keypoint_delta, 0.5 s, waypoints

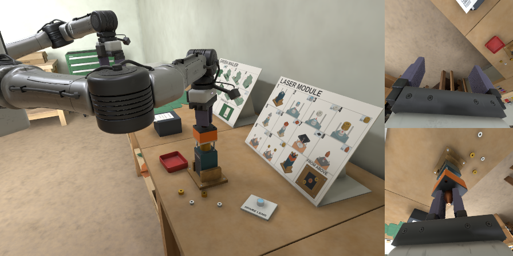R 20 287 706, 0 100 0, -41 0 -91, 19. L -324 165 999, 0 100 0, 77 0 -63, 94. Base. Camera 495, -2 40 91, 100 6 0

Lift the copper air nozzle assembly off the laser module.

R531455511493500491505500507 B500500500
